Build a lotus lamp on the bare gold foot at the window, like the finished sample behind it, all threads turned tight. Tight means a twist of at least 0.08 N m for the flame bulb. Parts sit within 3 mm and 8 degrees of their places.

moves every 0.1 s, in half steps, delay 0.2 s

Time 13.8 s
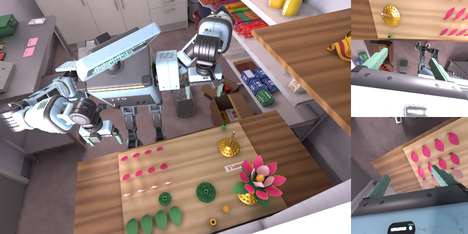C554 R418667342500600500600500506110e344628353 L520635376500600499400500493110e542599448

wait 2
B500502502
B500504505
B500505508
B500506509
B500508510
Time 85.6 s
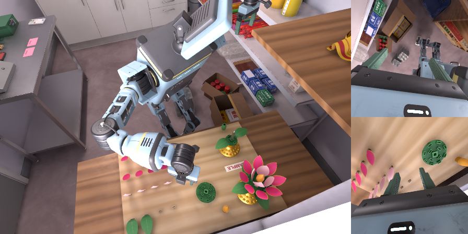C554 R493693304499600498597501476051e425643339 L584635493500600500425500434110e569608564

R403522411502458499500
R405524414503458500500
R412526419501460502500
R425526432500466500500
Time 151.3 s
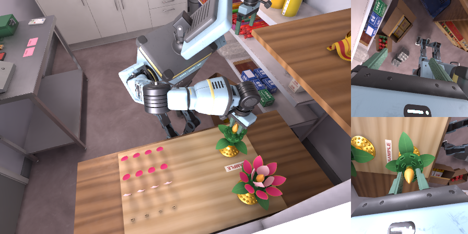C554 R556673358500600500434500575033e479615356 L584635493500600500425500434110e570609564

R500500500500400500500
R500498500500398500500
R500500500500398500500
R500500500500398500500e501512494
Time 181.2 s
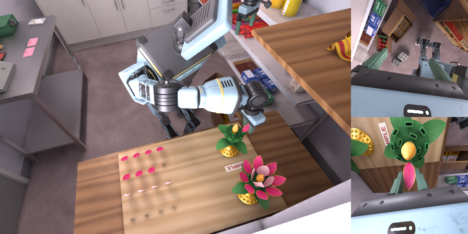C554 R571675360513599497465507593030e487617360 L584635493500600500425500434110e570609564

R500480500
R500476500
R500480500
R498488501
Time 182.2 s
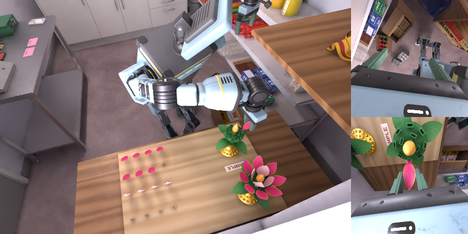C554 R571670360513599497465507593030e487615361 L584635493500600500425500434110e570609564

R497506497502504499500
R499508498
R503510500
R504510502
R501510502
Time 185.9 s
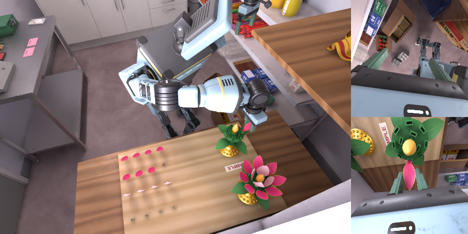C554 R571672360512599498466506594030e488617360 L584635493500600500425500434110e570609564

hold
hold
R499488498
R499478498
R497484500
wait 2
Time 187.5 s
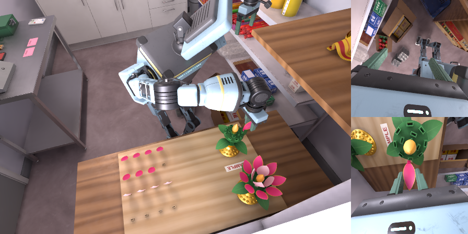C554 R571671360511599498466506594030e488616361 L584635493500600500425500434110e570609564

R503510500
R503510500
R503510500
R501510502
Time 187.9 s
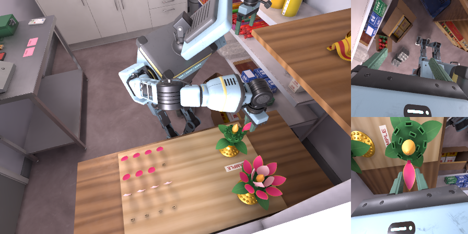C554 R571673360508600499466504594030e490617361 L584635493500600500425500434110e570609564

R501510502
R500508500
R500506500
R498504501
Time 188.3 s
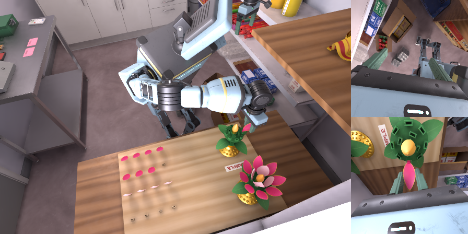C554 R571675360508600498466504594030e490618361 L584635493500600500425500434110e570609564

hold
R500500500
hold
hold
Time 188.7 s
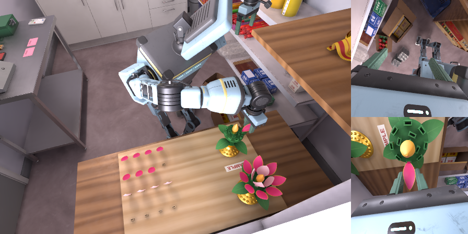C554 R571676360508600498466504594030e490618361 L584635493500600500425500434110e570609564

R500500500500500500511
hold
hold
hold
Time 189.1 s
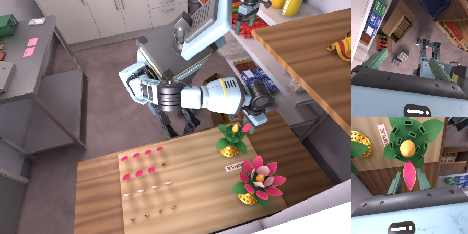C554 R571676360508600498466504594041e490618361 L584635493500600500425500434110e570609564

R500496500
R497482503500498500500
R489470506500486500500
R471474515500462500500
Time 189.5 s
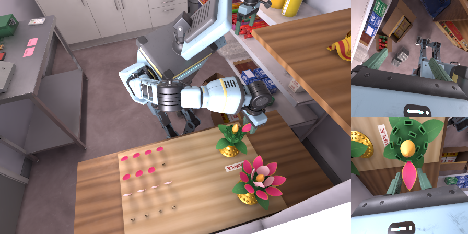C554 R571674361508600499465504594041e490617361 L584635493500600500425500434110e570609564

R453484525500438500500
R437496530501416502500
R429504529500404503500
R422510524500400503500
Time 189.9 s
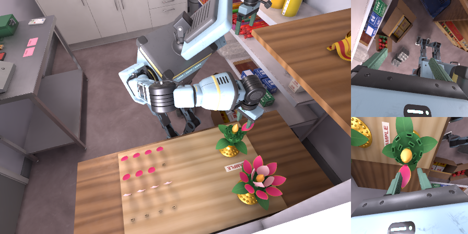C554 R562670366508600502428504570041e481616356 L584635493500600500425500434110e570609564

R420512518500400503506
R418516510498398501500e441518468
R419518501498398501500
R418520494498400501500
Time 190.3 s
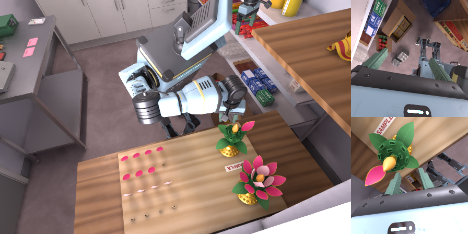C554 R544673370504600505400504500047e467620348 L584635493500600500425500434110e570609564

R419522488498400501500
R418522484497398503500e437532476
R422522480498398501500e435532480
R423524477498398501500e431532484
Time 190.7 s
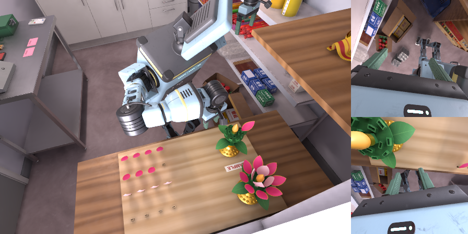C554 R526678368499600504428503430047e453627342 L584635493500600500425500434110e570609564

R423524475497400500500e429536488
R423524475499400498500e423536493
R423526475500398500500
R423526475500398500500
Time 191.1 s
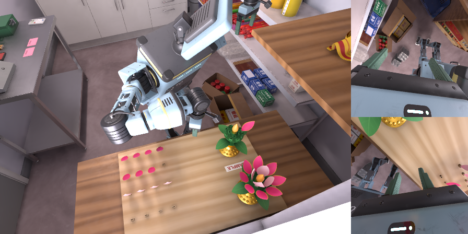C554 R509683362498600502497501400047e437635339 L584635493500600500425500434110e570609564

R424528476500398500500
R426528478500400500500e416534517
R427528479500404500500e414530523
R429528482500404500500e417532528
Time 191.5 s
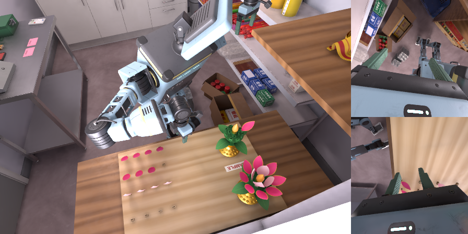C554 R492689357498600500568501426047e418644341 L584635493500600500425500434110e570609564

R431530484500406500500e420532534
R430532487502410499500
R434532491503414500500
R449530495501432502500
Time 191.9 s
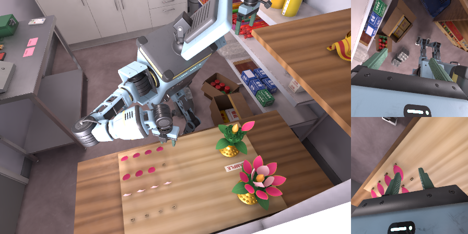C554 R476696354500600499599500488047e400651349 L584635493500600500425500434110e570609564

R468524495500454500500
R483514498500476500500
R494506499498492501500
hold
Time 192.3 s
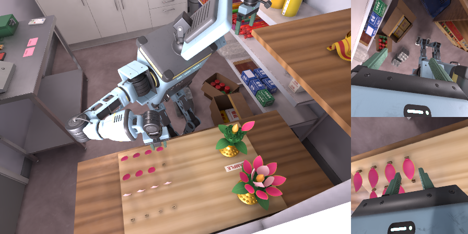C554 R468701353501600500597499526047e391655355 L584635493500600500425500434110e570609564

hold
hold
R501518502503498500500
R501536504
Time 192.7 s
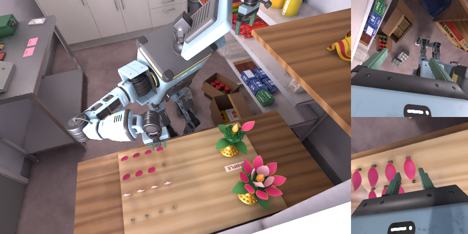C554 R468701353500600499597500526047e391655355 L584635493500600500425500434110e570609564

R500540503
R500534500
R500520500
hold
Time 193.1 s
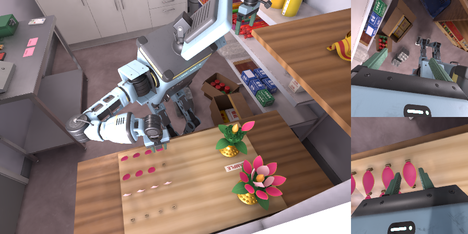C554 R468709353500600501596500527047e391656355 L584635493500600500425500434110e570609564

hold
hold
R502500499500500500480
hold
R500500500
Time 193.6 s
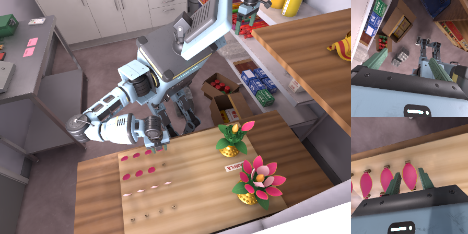C554 R468710353500600500596500527042e391656355 L584635493500600500425500434110e570609564

hold
hold
hold
R500484500
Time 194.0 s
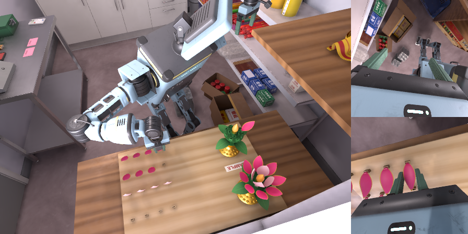C554 R468710353500600500596500527029e391656355 L584635493500600500425500434110e570609564

R502468499
R503462497
R509460498500506500500
R532456498499522498500
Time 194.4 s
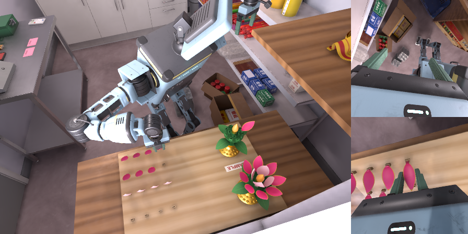C554 R468705353500600500596500527029e392655355 L584635493500600500425500434110e570609564

R557452498497538500500e560470459 Le502500499
R582446500497556500500
R601442504497568500500
R609444505497572500500
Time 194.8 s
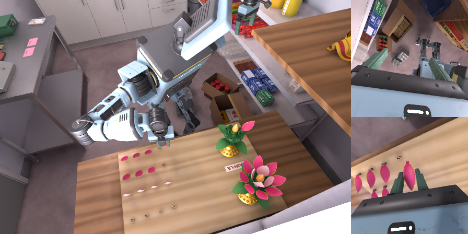C554 R480694353500600499600500499029e404649347 L584635493500600500425500434110e570609564

R611446503496574501500e623444468
R611448503496576501500
R612448505496576501500
R613452506497578503500
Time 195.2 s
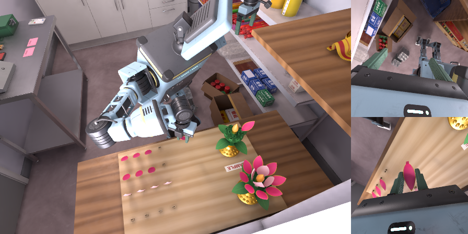C554 R504681353498600496585500447029e431638339 L584635493500600500425500434110e570609564

R612456505497576503500
R609462505497574503500e611456526
R599470505497566500500
R573484505497550500500
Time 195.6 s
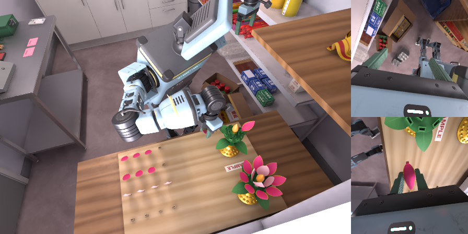C554 R529672354492600497541501409029e458628342 L584635493500600500425500434110e570609564

R548498502498534501500
R523502500500516500500
R507502499
R500500500499502498500
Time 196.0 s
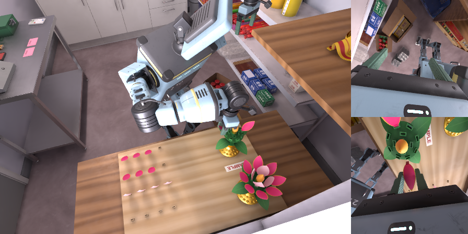C554 R541670355491600498515500401029e470625346 L584635493500600500425500434110e570609564

R500500500
hold
hold
R502504496500488497500
R503504495502478496500
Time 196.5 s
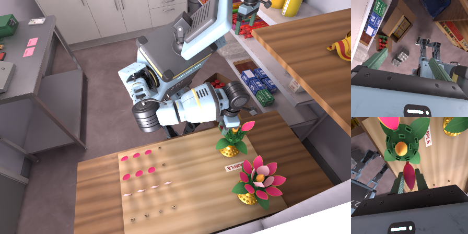C554 R541670355492600498514499401029e470625346 L584635493500600500425500434110e570609564

R502502496500482497500
hold
hold
hold
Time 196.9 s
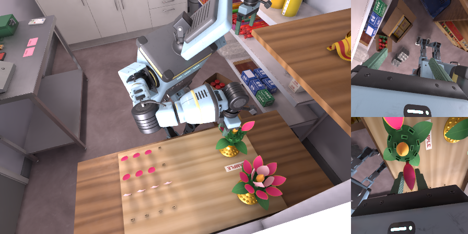C554 R541670354494600497525499403029e469626346 L584635493500600500425500434110e570609564

hold
R500502500501498502500
R502506499501494502500
R503510497501494502500
R500510497
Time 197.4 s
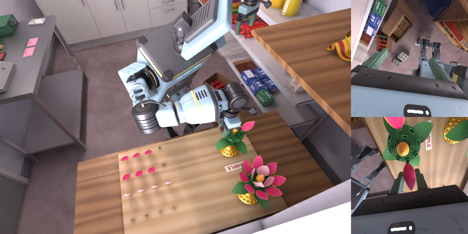C554 R541671354493600498527500404029e470627346 L584635493500600500425500434110e570609564

R496512498
R497512500
R500510500
R501510502
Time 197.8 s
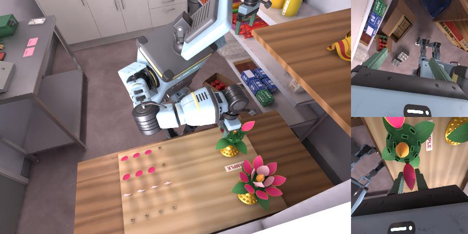C554 R541673354493600498528500404029e470628345 L584635493500600500425500434110e570609564

R500508503
R500506503
R501504502
R500504500
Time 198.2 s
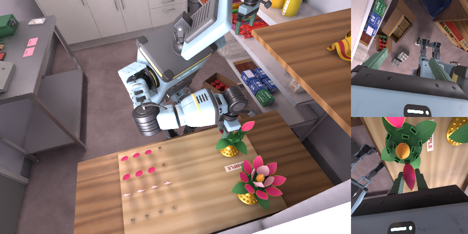C554 R541675354493600498528500404029e470629345 L584635493500600500425500434110e570609564

R500502500
hold
hold
hold
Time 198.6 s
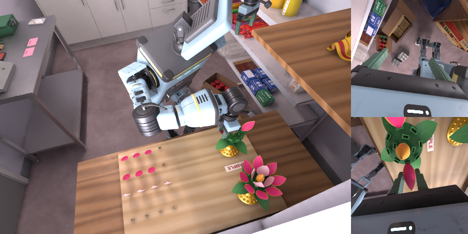C554 R541675354493600498528500404029e470629345 L584635493500600500425500434110e570609564

hold
R500500500500500500511
hold
hold
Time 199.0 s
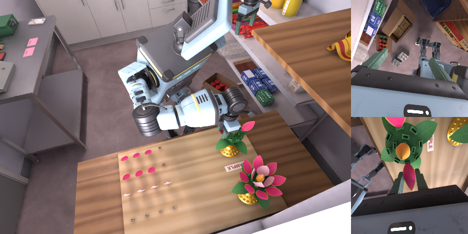C554 R541675354493600498528500404038e470629345 L584635493500600500425500434110e570609564

hold
R500496500500498500500
R497482500
R486476496500492500500
R459488484499476498500
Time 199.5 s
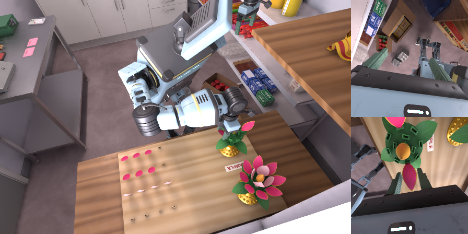C554 R541675354493600498529500404040e469629345 L584635493500600500425500434110e570609564

R430504474500462497500
R406518466502450499500e402522474
R395528462502444499506e387528478
R392532461502442499500e381534486
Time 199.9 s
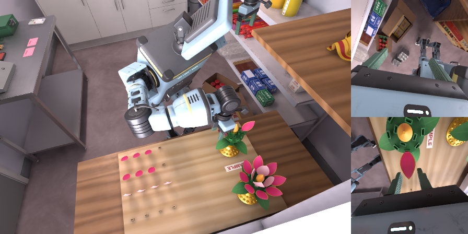C554 R530673350495600497549499413040e455631341 L584635493500600500425500434110e570609564

R392534461503440500500
R393536463503440500500
R393536463503442500500
R392538461503442500500
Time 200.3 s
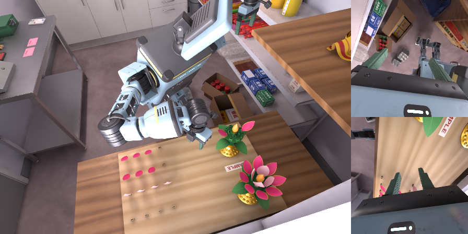C554 R506681342498600496582500442046e428640339 L584635493500600500425500434110e570609564

R393540463503440500500
R394542464503440500500
R397544465503442500500
R404544467503446500500
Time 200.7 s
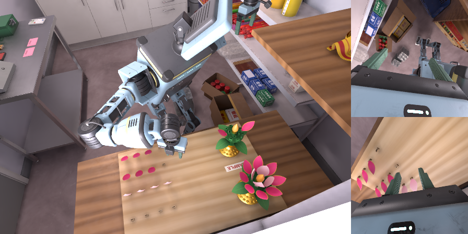C554 R482689334500600498599499484046e404650346 L584635493500600500425500434110e570609564

R421542472501454502500
R445536480501468502500
R468526489501482502500
R486514496500492503500
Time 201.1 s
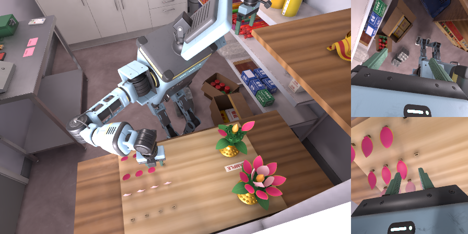C554 R462699327501600500598499521046e391655355 L583635493500600500425500434110e570609564

R496504498
hold
R500500500500500500500
hold
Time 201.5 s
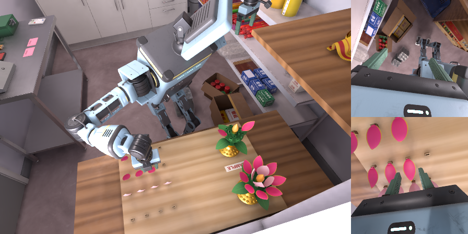C554 R460702326500600500596500527046e390656356 L584635493500600500425500434110e570609564

hold
R500516500
R500534500
R500540500
R500536500
R501520502
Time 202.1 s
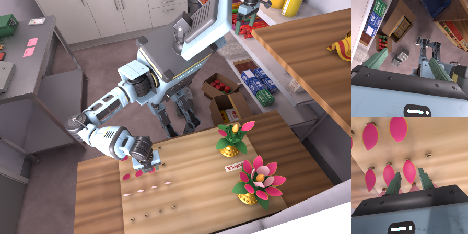C554 R459707326500600500596500526046e389656357 L584635493500600500425500434110e570609564

hold
hold
hold
R500500500502500499481
hold
